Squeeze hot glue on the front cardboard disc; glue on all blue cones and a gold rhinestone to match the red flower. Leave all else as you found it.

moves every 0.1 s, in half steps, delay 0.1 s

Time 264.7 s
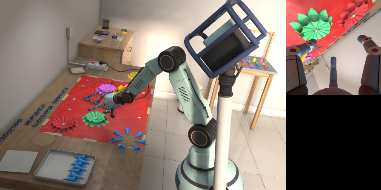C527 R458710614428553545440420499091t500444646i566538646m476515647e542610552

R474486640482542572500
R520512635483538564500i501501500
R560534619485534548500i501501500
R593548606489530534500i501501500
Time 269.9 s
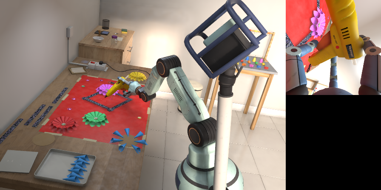C527 R498704681438516577505403524080t500448646i564537648m485510646e553622581

R495448384529448475500
R492468374527446476500
R494480369525446480500
R499488366524446484500i492496502m506493497
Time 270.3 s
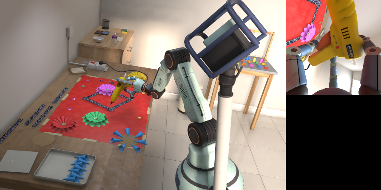C527 R496693655417515553482402501080t500448646i564537648m485509645e559611572

R506494367520448487500
R509496370519448490500
R513496370519448495500i495498501m504492498
R519492370520450499500
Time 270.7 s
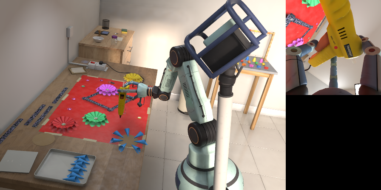C527 R497692625404518521477405477078t500448646i562536648m485509645e563605566

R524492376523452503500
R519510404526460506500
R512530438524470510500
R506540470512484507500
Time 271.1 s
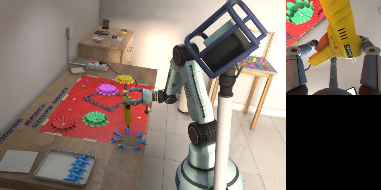C527 R501692600401515494490411455078t500448646i562536648m485509646e563606568

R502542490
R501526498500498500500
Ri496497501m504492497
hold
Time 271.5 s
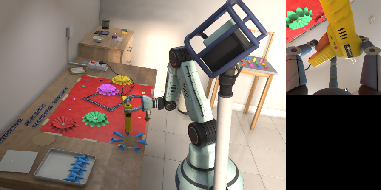C527 R502699598401513490494413452078t500448646i562536648m485509646e561610573

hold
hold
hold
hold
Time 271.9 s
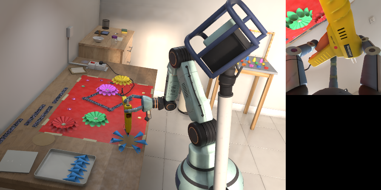C527 R502699598401513490494413452078t500448646i562535648m485509646e562610573

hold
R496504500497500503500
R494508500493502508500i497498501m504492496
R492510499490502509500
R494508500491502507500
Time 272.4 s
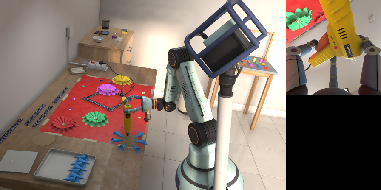C527 R501700598401509490497411455078t500448646i563535648m486509646e560613576

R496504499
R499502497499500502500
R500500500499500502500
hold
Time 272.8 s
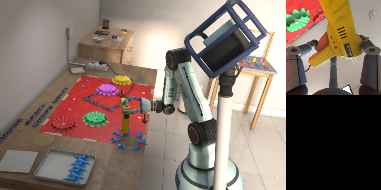C527 R500701598401506491499410457078t500448646i563535648m486509645e559615577

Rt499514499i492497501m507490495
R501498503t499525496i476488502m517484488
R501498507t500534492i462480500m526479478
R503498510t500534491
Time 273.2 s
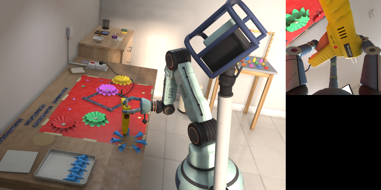C527 R500701598401505491499409458074t500450646i561534648m487507645e559615578

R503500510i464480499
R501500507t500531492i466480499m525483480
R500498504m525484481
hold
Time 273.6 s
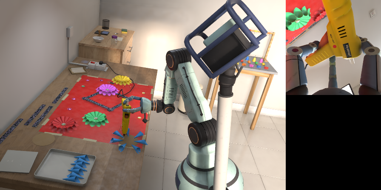C527 R500701600401505490499409458068t500454646i557533648m487504644e559615578

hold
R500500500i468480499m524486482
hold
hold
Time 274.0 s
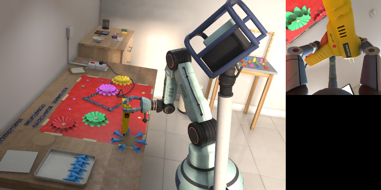C527 R500701600401505491499409458067t500454646i557533648m488504643e559615578

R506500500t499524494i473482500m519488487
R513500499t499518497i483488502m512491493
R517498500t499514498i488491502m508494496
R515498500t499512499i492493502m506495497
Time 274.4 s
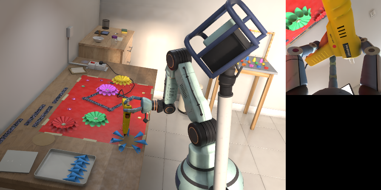C527 R502701600401505491499409457069t500453646i558533648m488505644e561615579

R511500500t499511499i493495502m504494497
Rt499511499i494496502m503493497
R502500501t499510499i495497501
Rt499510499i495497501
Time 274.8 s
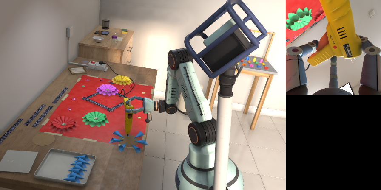C527 R504701600401505491499409458074t500450647i561534648m488508645e561615579

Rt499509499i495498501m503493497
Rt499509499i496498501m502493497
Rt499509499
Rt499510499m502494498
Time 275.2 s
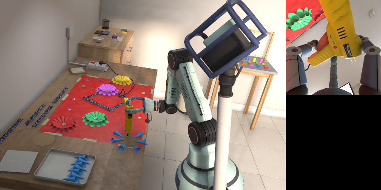C527 R504701600401505491499409458075t500448647i562534648m488508645e561615579

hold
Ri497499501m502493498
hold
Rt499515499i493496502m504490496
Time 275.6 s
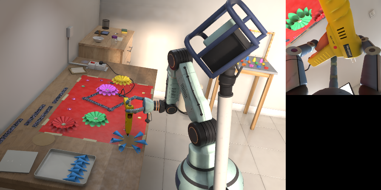C527 R504701600401505491499409458076t500448647i562535648m488509645e561615579

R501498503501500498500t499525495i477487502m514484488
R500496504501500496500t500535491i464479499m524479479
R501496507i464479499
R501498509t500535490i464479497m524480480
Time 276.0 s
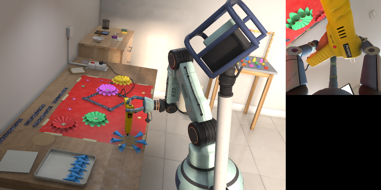C527 R504701601401507491498410457069t500451646i558533648m489505643e562614579

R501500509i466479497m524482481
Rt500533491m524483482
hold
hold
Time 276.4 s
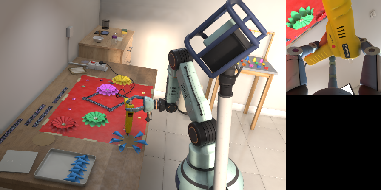C527 R504701603401507491498410457064t500455646i555532648m489502644e562614579

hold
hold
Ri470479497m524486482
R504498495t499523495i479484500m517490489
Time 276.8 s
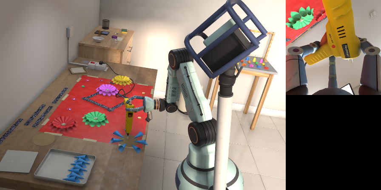C527 R504701602401507491498410457064t500455646i555532648m489502644e562614579

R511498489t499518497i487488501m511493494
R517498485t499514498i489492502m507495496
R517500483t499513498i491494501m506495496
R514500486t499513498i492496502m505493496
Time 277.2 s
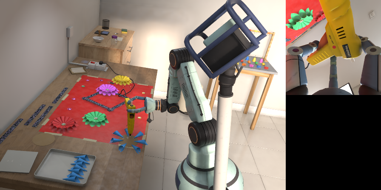C527 R507701600401507491498410457071t500451647i560533647m489508645e563613579

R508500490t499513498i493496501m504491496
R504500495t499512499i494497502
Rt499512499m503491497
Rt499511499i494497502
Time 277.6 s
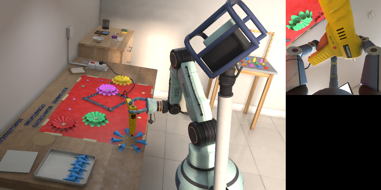C527 R509701598401507491498410457073t500450647i561534647m489508645e564613579

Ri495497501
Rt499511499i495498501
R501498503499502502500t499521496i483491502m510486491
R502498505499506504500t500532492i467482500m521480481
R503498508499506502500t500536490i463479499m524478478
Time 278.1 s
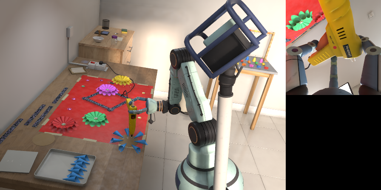C527 R509701599401506492498410457072t500450647i560533648m489508645e564614579

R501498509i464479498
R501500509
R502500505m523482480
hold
